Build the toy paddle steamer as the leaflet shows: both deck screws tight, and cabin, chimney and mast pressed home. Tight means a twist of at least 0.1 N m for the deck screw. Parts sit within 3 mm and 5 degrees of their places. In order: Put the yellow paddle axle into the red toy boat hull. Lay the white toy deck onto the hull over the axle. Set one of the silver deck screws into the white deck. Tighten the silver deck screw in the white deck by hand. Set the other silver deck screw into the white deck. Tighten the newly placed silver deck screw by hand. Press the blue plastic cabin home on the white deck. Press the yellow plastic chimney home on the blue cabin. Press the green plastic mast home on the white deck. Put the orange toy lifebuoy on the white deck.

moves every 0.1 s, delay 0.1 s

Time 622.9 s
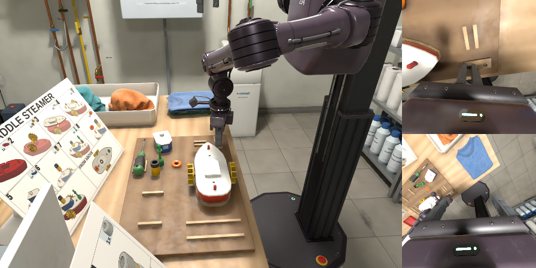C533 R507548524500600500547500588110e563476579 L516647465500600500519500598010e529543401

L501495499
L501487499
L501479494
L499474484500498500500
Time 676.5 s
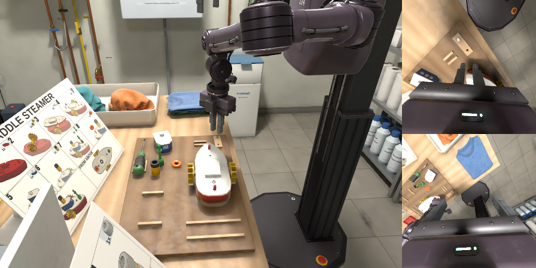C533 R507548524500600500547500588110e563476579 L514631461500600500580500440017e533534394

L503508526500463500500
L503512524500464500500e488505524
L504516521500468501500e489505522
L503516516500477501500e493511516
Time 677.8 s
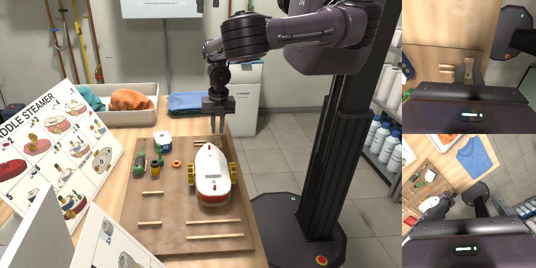C533 R507548524500600500547500588110e563476579 L515642475500600500600500506017e525542409

hold
hold
hold
L501501499500500500505
L501504499
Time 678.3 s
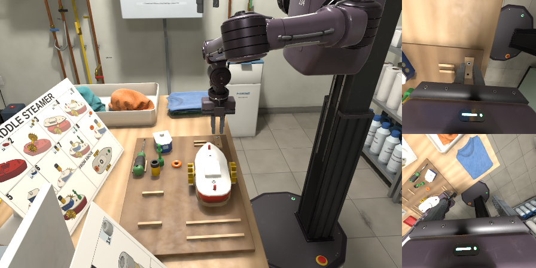C533 R507548524500600500547500588110e563476579 L515642475500600500600500506017e525542408

L501505499
L501505500
L501504500
L501504500
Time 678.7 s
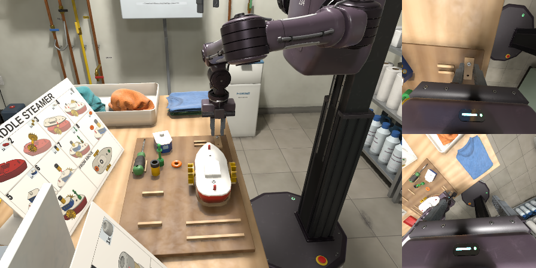C533 R507548524500600500547500588110e563476579 L515644474501600500600499506022e525543409

L501505500
L501506500
L501504500
hold
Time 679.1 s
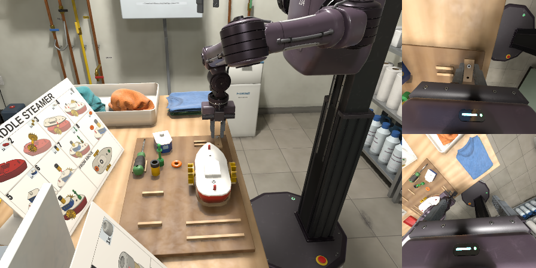C533 R507548524500600500547500588110e563476579 L515646474501600500600499506022e525545409

hold
L501500499
hold
hold
hold
L501499500500500500478
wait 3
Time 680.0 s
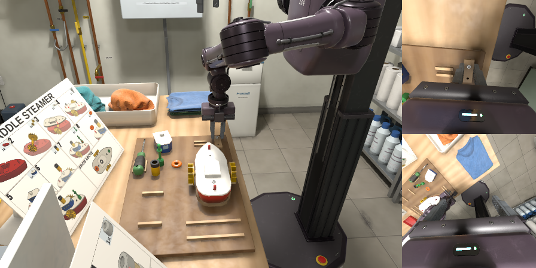C533 R507548524500600500547500588110e563476579 L515647474501600500600499506022e525545409

hold
hold
L501495500
L501488500
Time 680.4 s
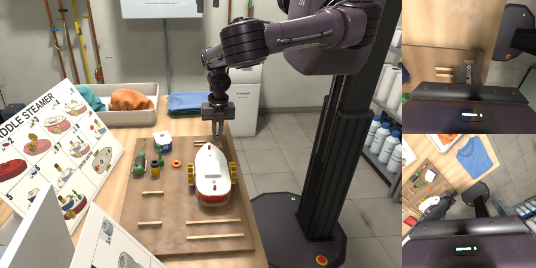C533 R507548524500600500547500588110e563476579 L515647474501600500600499506009e525545409

L499480495500494501500
L498474487500484500500
L496474478500474500500e509488477
L495479472500467500500e513485475
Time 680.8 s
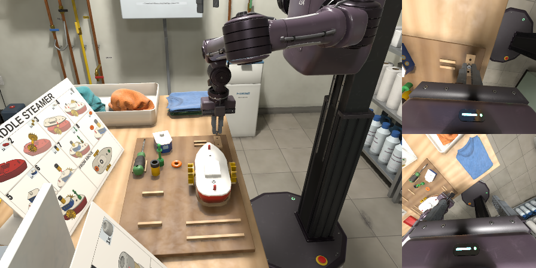C533 R507548525500600500547500588110e563476579 L515639472500600500598500518009e526541405

L495484469500462500500e514482475
L495487468500461499500e516488474
L495489468500461499500e517496475
L496492468499461500500e516492479
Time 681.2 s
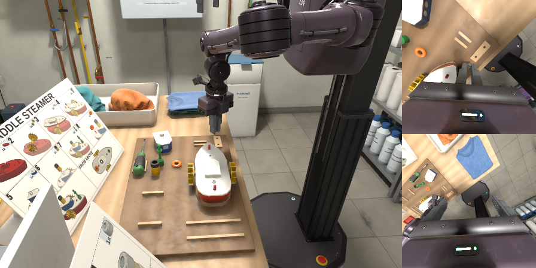C533 R507547524500600500547500588110e563476579 L512631459500600501575500567009e533535394

L495493468499461500500e516490482
L494494468500462500500e518497481
L494496468500462500500e518503481
L494500469500463500500e516505484
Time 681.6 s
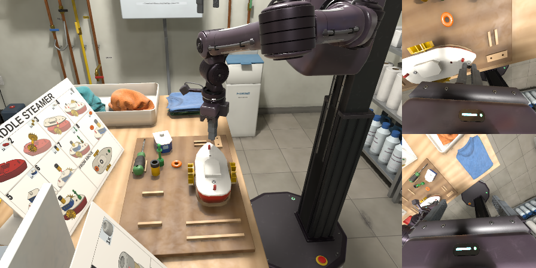C533 R507548524500600500547500588110e563476579 L509628444500600500524500597009e541532384

L496504476500471500500e513505487
L498508487499484501500
L500508495499494501500
L501505499
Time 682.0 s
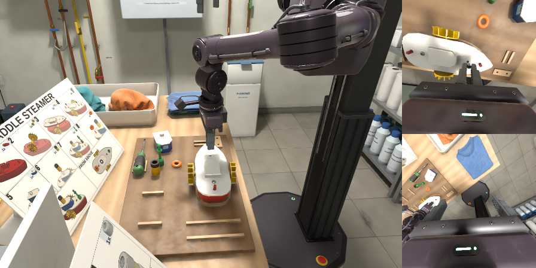C533 R507548524500600500547500588110e563476579 L507630434500600500482500598009e547534378

hold
L501500501500500500500
hold
hold
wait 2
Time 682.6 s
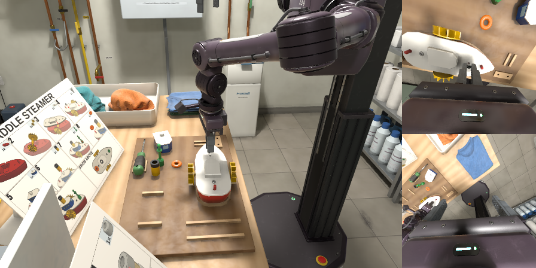C533 R507548524500600500547500588110e563476579 L507632434500600500481500598009e547535378

hold
L501499501
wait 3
L502500500
L503501500
L503503500
L502504500
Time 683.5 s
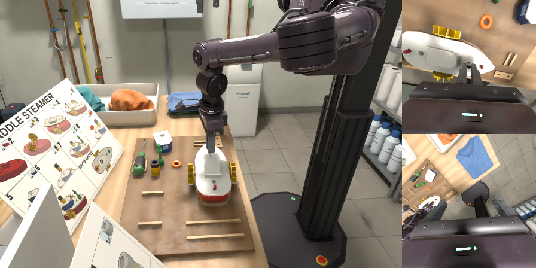C533 R507548524500600500547500588110e563476579 L508632434500600500481500598009e547535378

hold
L501500500
L501500500
hold
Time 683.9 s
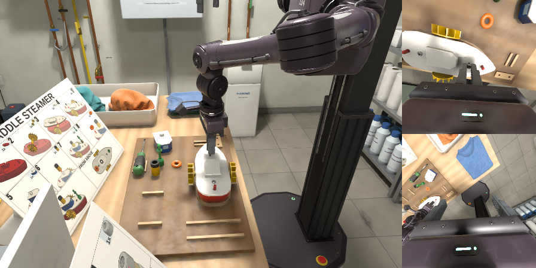C533 R507548524500600500547500588110e563476579 L508633434500600500481500598009e547536378

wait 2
L501500501
L501501500
L501502500
L501503500
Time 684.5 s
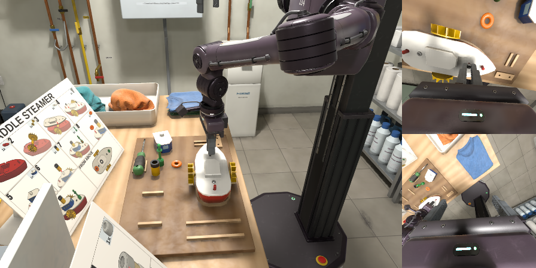C533 R507548524500600500547500588110e563476579 L508634434500600500481500598009e547536378

L501503500
L501503501
L501502501
L501501501
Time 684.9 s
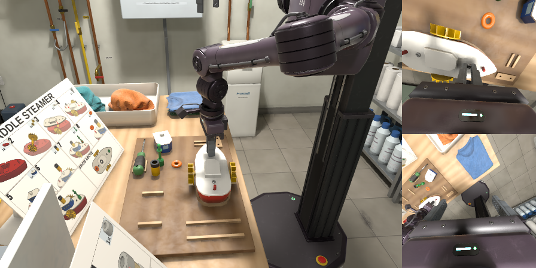C533 R507548524500600500547500588110e563476579 L508635433500600500481500598009e547537378

L501500500
hold
hold
L501500500500521500500
L501500501500543500500e496494504
